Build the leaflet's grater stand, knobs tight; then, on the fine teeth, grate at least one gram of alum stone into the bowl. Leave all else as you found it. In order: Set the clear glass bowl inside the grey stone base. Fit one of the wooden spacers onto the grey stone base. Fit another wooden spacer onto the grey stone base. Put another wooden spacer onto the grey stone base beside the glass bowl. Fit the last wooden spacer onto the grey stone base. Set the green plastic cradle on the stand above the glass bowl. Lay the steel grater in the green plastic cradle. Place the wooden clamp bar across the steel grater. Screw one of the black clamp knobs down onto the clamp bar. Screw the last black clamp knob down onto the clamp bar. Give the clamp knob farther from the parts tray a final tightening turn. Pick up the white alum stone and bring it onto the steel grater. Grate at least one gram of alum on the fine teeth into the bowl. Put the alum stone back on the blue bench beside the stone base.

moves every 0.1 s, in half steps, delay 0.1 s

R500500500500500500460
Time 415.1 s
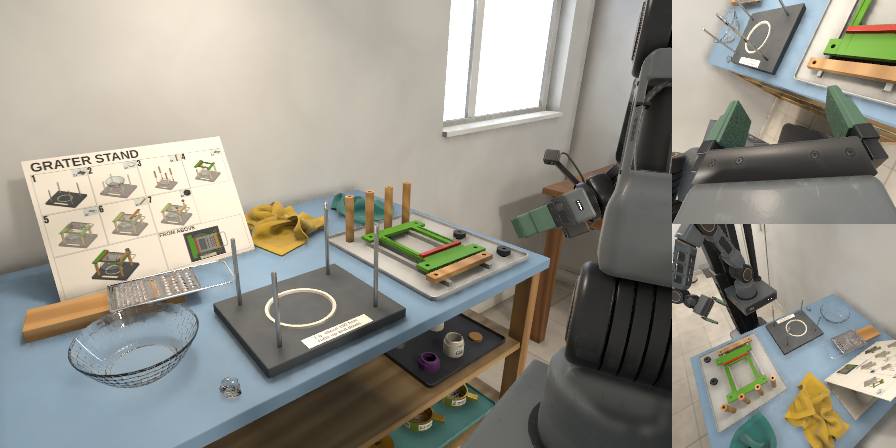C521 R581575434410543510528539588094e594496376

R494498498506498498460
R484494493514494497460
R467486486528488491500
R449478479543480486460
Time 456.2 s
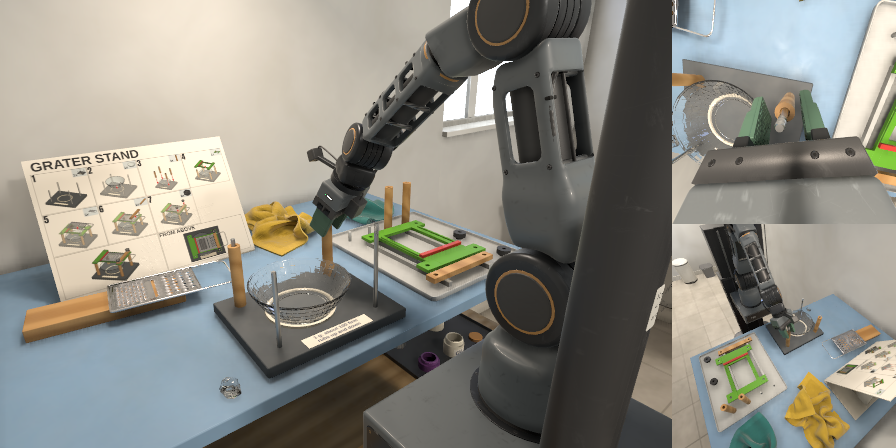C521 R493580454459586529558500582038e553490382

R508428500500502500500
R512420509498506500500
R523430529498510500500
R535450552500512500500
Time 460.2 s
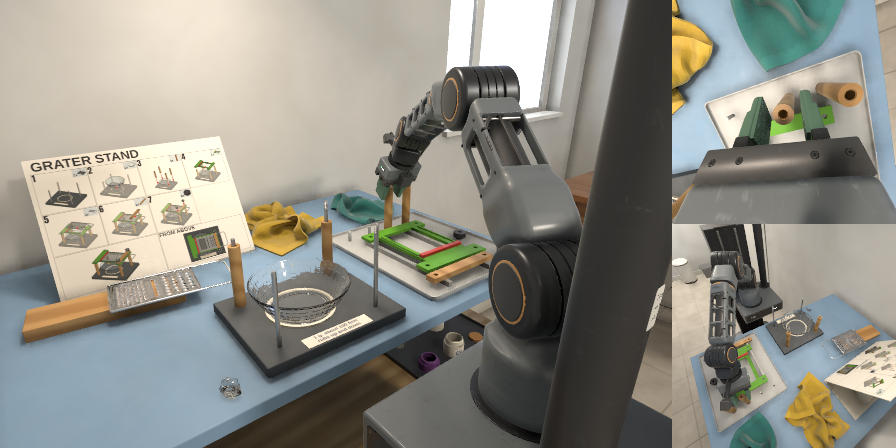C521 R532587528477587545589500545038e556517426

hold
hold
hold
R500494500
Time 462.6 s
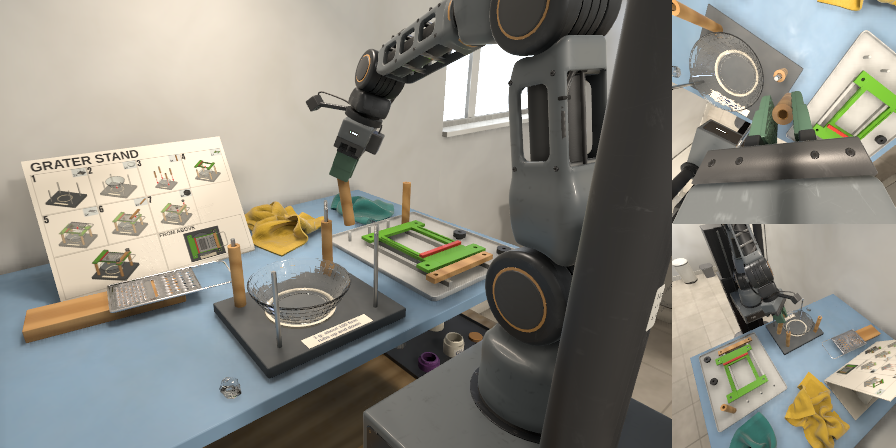C521 R500554452463592507519500598021e559489376

R448480383498458506500
R448480381498458508500
R450480381498460508500
R450480383497460510500
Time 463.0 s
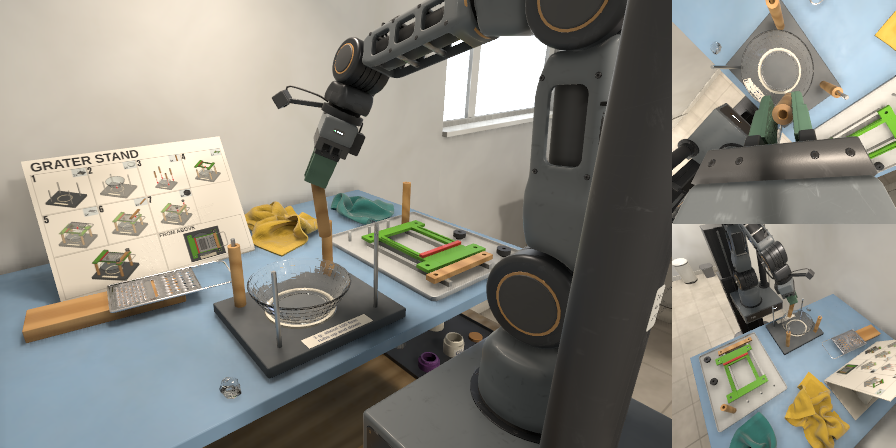C521 R489550426459591494489502599021e564488367

R450482385497462510500
R455486400497466510500
R464494416498472508500
R475502441498480508500
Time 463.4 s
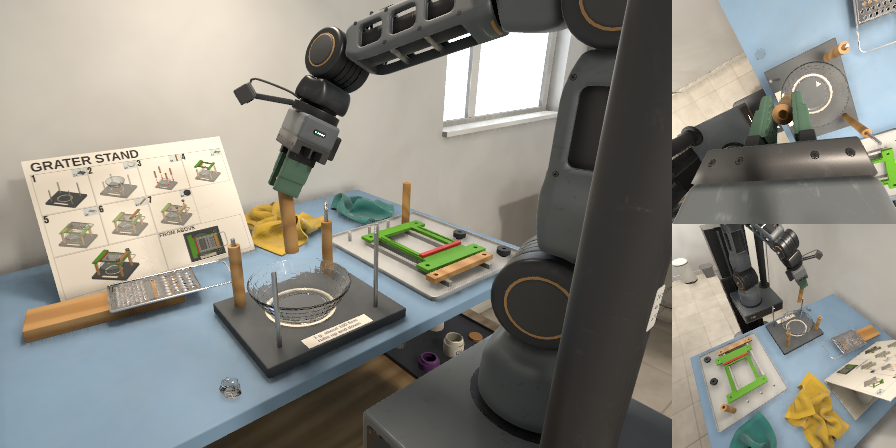C521 R480546404457589483464501593021e569488363

R484506467498488504500
R493506486500494502500
hold
R500500498
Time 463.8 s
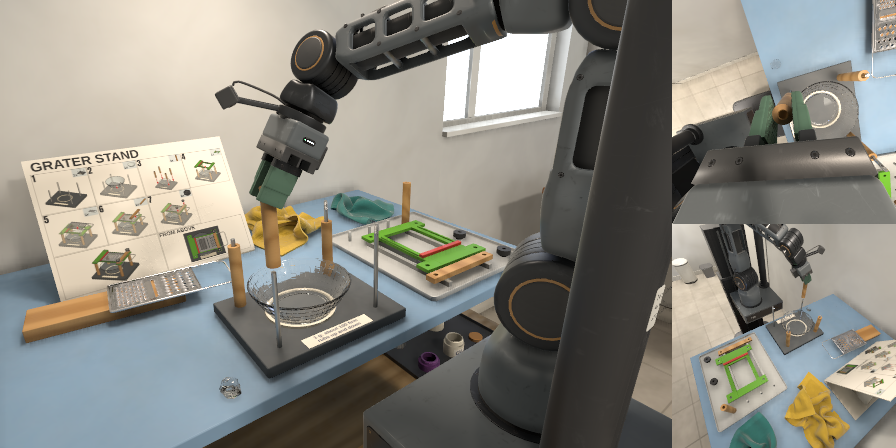C521 R476547393456587476452500588021e569488363

hold
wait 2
R500502502
R502506502
R502508500
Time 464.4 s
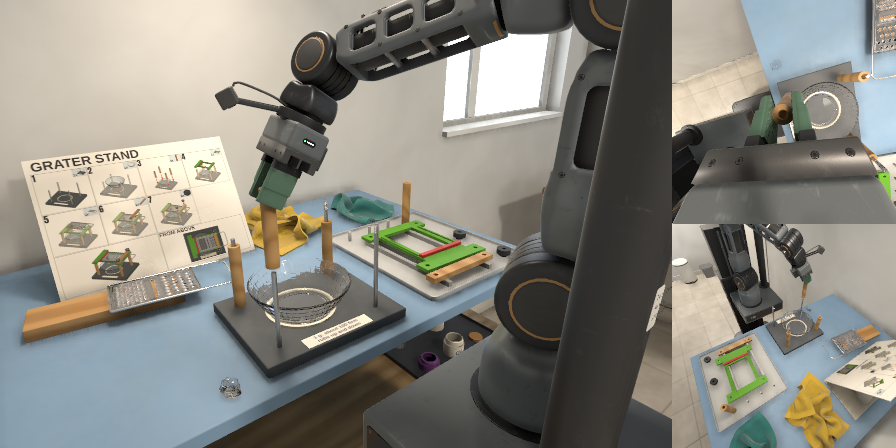C521 R476547393456587476452500588021e569488363

R502506500
hold
hold
hold
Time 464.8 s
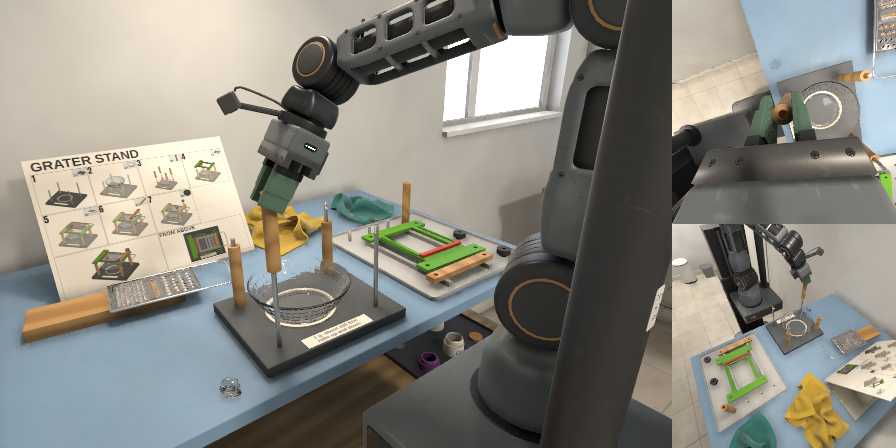C521 R476548393456587476452500588021e569488363

hold
R500502500
R500506500
R500508500
R500508500
R500508500
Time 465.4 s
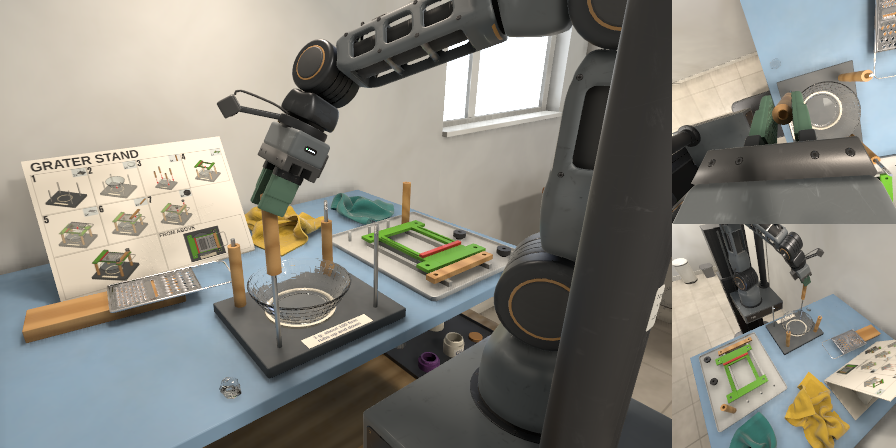C521 R476550393456587476452500588021e569488363

R502510500
R502510500
R502508500
hold
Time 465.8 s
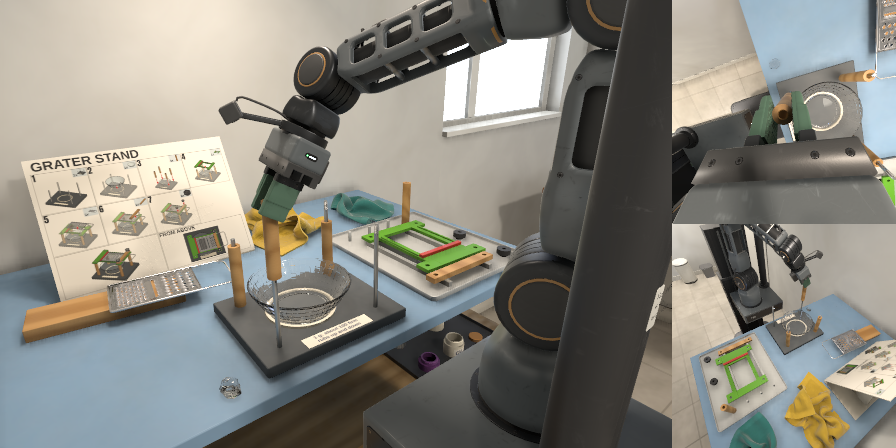C521 R476552393455586476452499588021e569488363

R500500500
hold
hold
R500514500
R500532500
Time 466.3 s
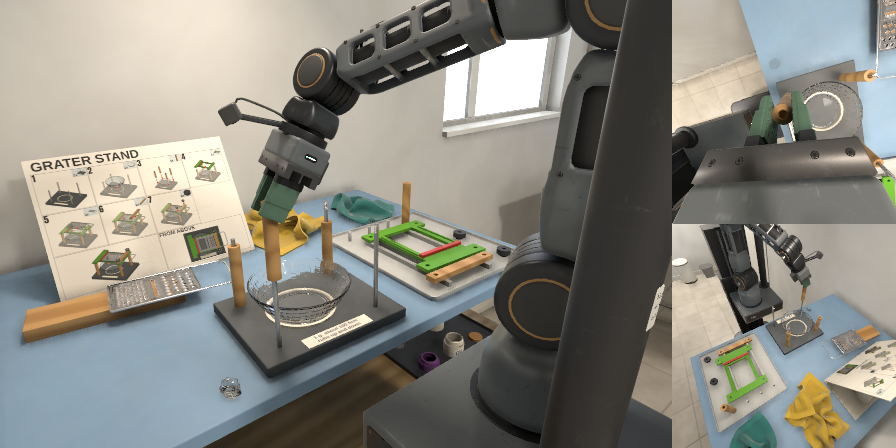C521 R476552393456587476452499588021e569488363

R500558500
R502578500
R502588500
R500590500
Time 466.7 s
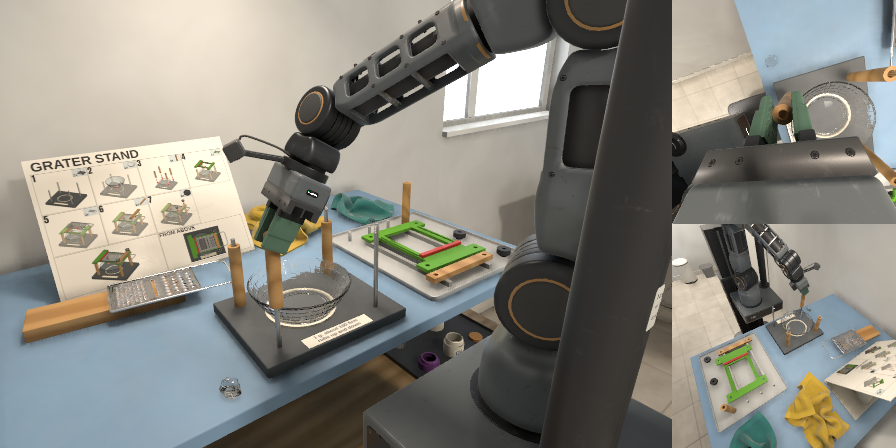C521 R476566393455586477452499588021e565488366

R502580500498500498500
R502560500
R502536500
R502518500
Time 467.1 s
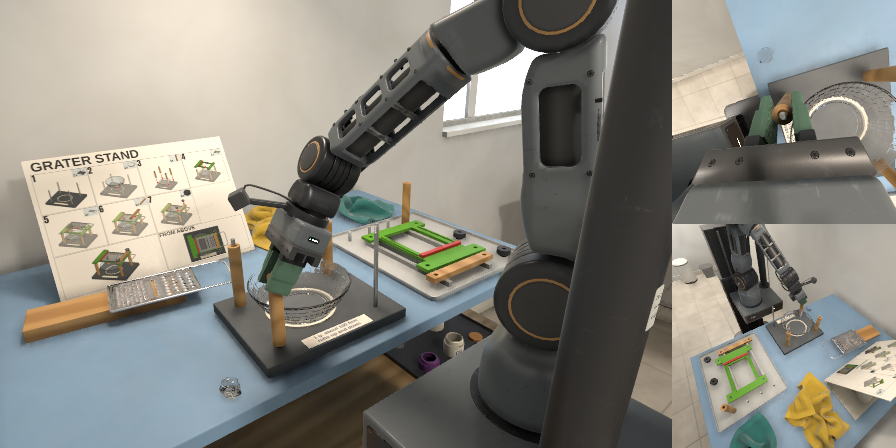C521 R476582393456586476452500588021e557488370

hold
R502504498
hold
hold
R500500500
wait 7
R500500500500500500517
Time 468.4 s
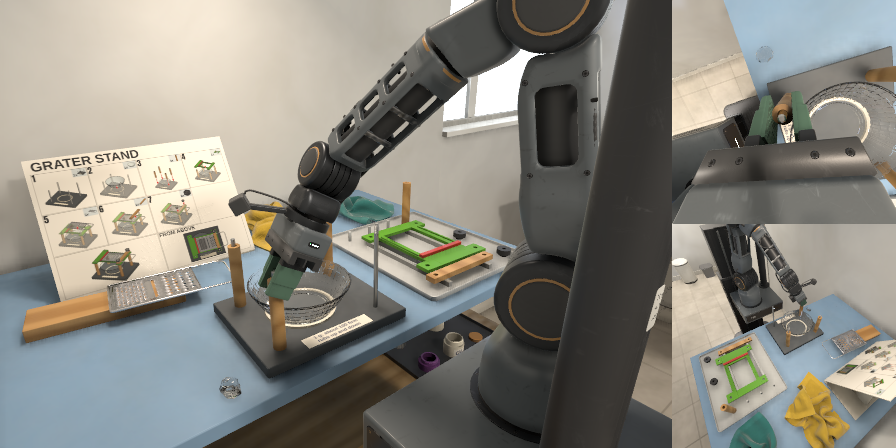C521 R476583393456586476452500588021e556488371

hold
hold
hold
hold
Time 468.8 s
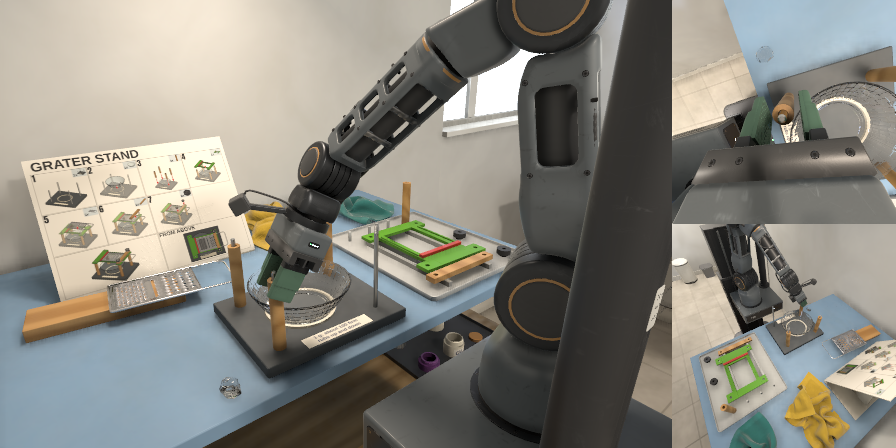C521 R476583393456586476452500588038e556488371

hold
R500498500
R502492500
R506480502
R510464508500502498500
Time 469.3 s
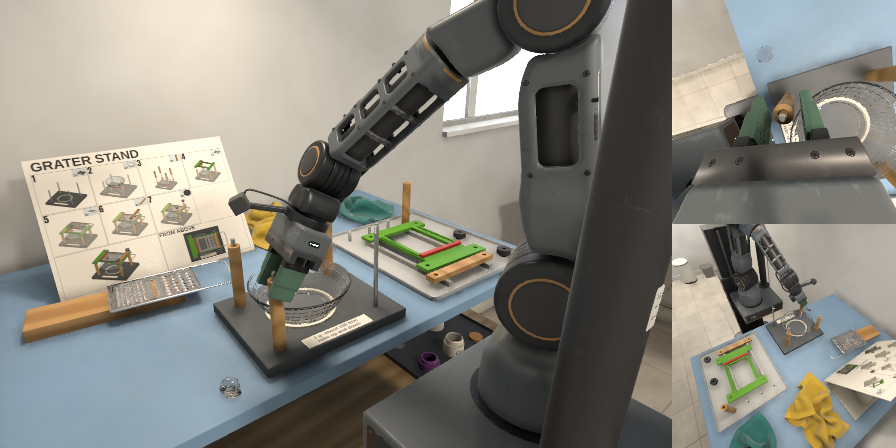C521 R476582393456587476452500588038e556488371

R515452521500508498500
R526454541500516496500
R537462562500522492500
R546478584501530490500
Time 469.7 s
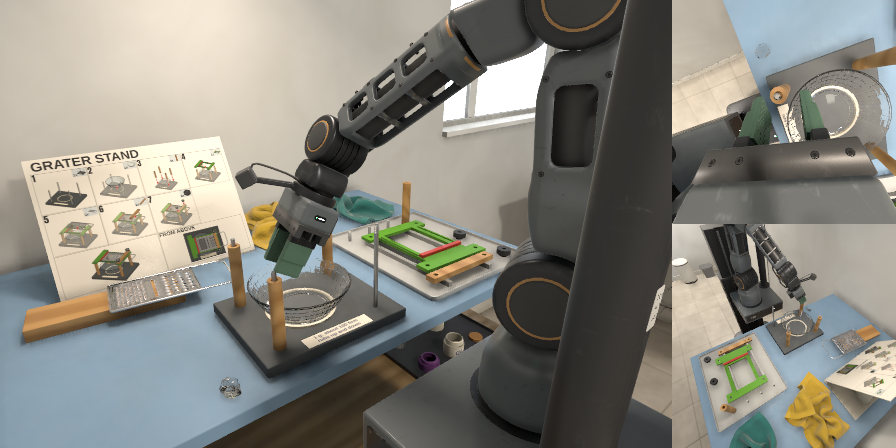C521 R480573398456587479458501591038e562488367

R553492603501536488500
R558500613501538490500
R560502615501540490500
R560502615503540490500
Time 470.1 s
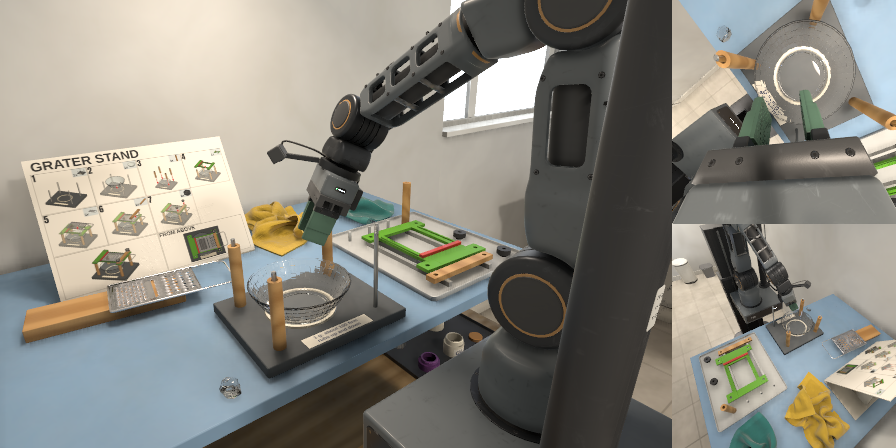C521 R490570419458590489482503598038e563488368

R558502613502540492500
R558504613502540494500
R560504615502540494500
R560502615504540496500
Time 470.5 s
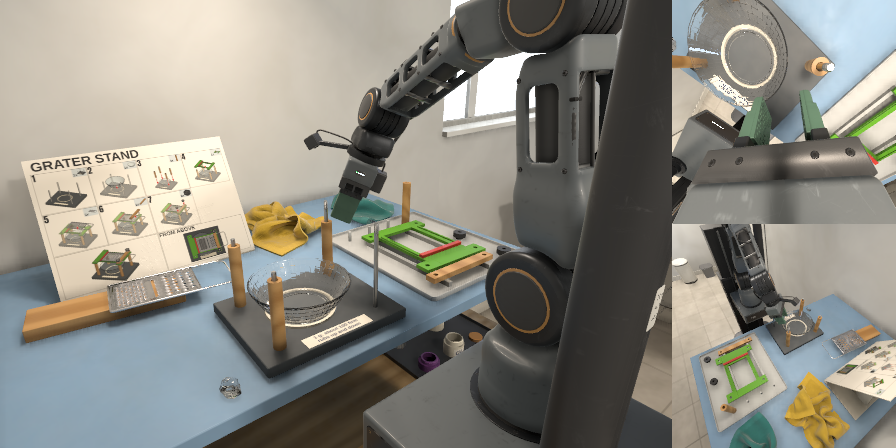C521 R503570444462593502512503599038e559489376

R560502613504540498500
R560502613504540498500
R558502615506542498500
R558502615506542500500
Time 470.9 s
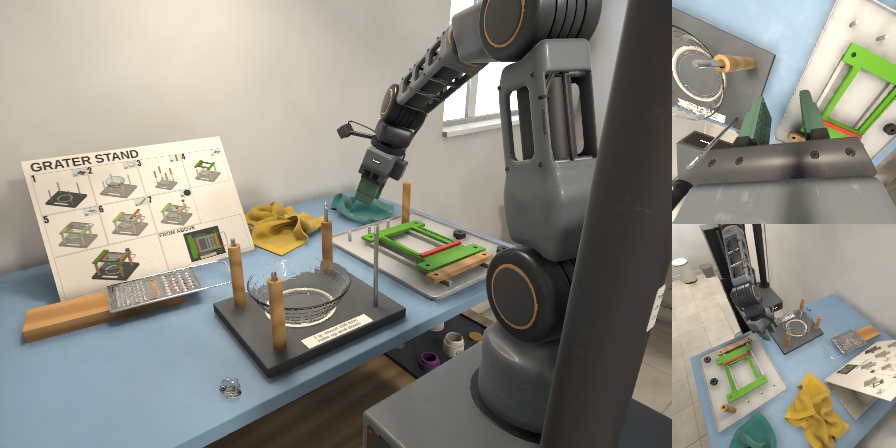C521 R516570469467593515541500591038e558491388

R560502615506540502500
R560502615506540502500
R558502613508540504500
R558502613508538506500
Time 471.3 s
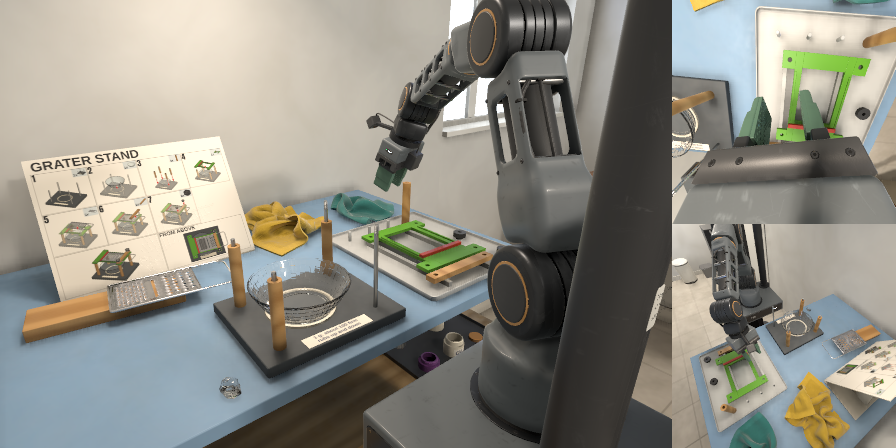C521 R529570494472592527567498574038e558497402

R560502615508538506500
R554506611510538506500
R549510601510534506500
R540516584508528506500
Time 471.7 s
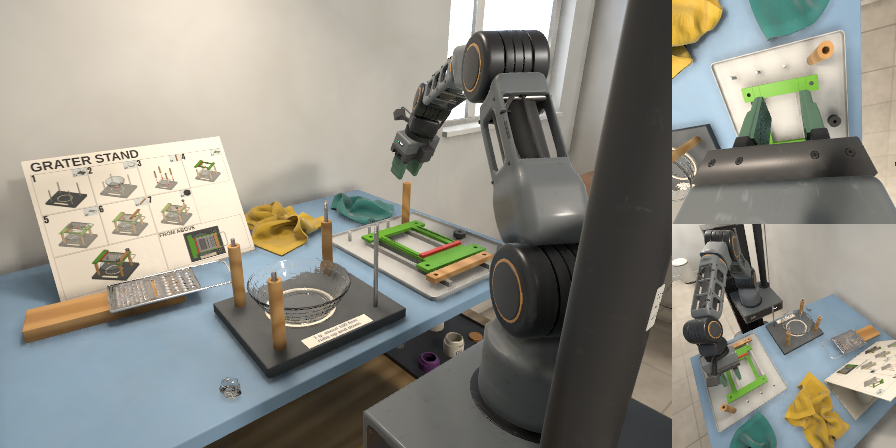C521 R540570516477590538584499555038e560507417

R527522563506520504500
R512520539504510502500
R503516520502504502500
R500510508
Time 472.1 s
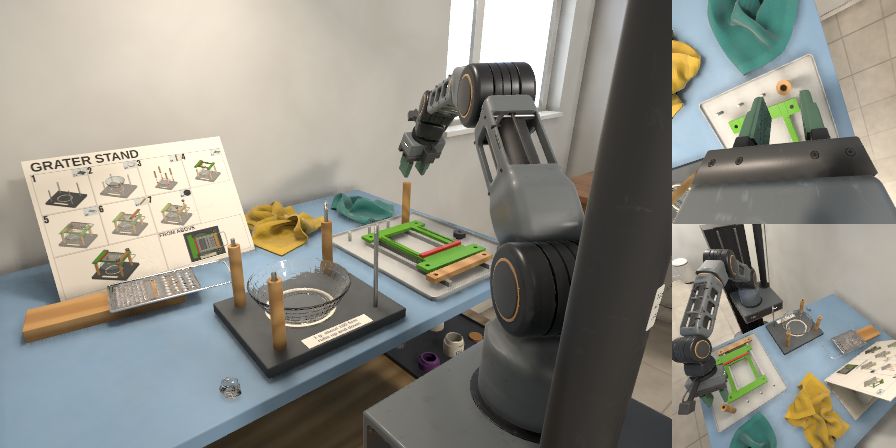C521 R548573532481587546592500538038e562516427

hold
hold
hold
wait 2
R498500500
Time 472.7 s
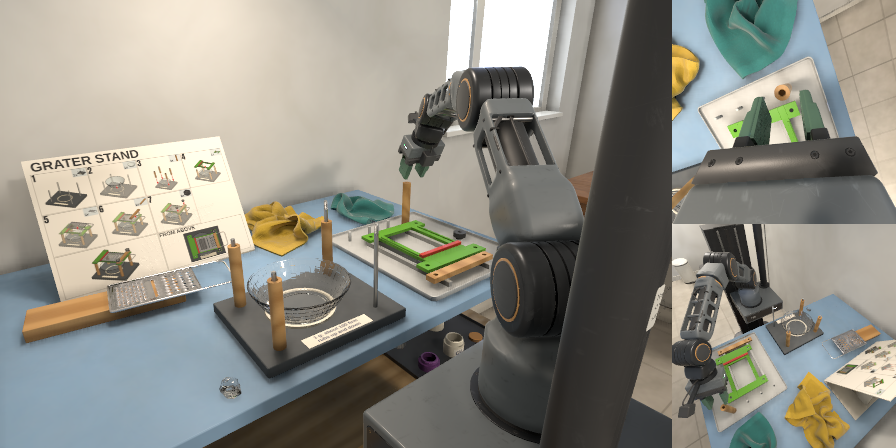C521 R548575534481587546593500538038e562517427

hold
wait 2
R498506502
R496516506
R494530510
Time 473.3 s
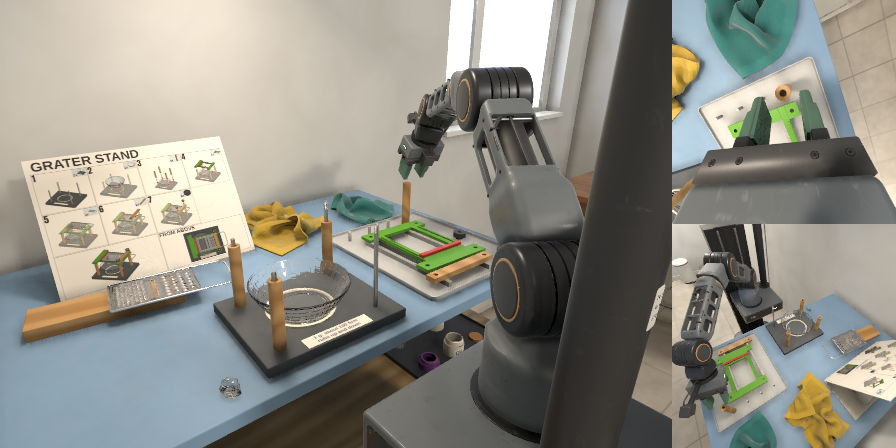C521 R548576534481587546593500538038e562518428

R493538512
R493540512
R494536510
R496526508
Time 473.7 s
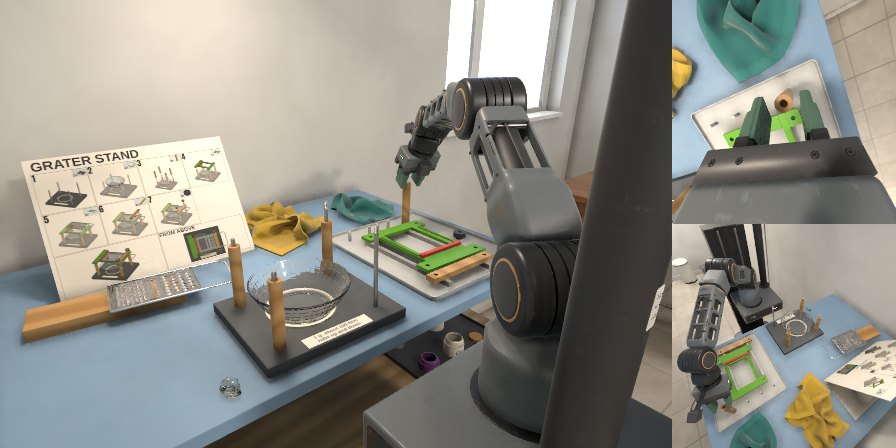C521 R546583536481587546593500538038e561522431

R498516506
hold
hold
hold
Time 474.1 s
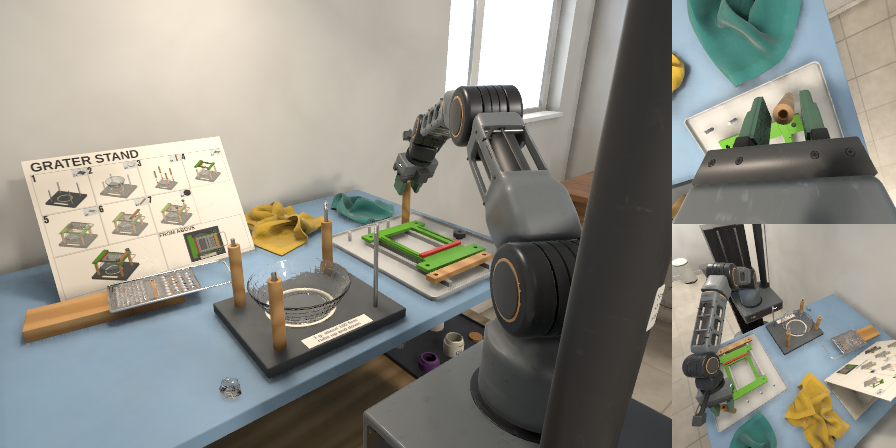C521 R545587537481587546593500538038e561524432

R500500500500500500462
hold
hold
hold
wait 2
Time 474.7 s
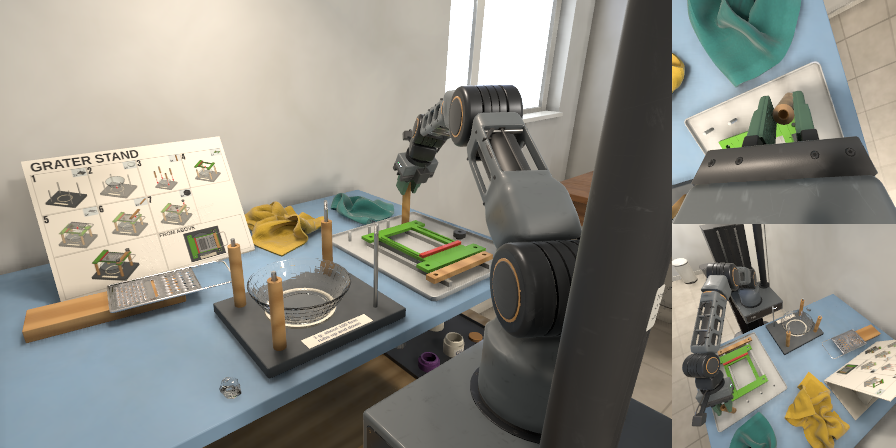C521 R545587537481587546593500538021e561524432

hold
hold
R500496500
R500486500
R500468500
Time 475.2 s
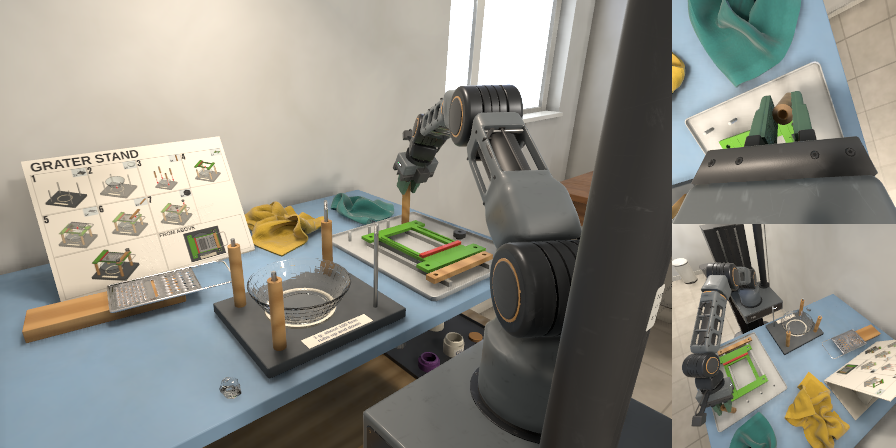C521 R545586537481587546593500538020e561524432

R500448500
R498434492500498500500
R495426480498494498500
R488432459498488496500
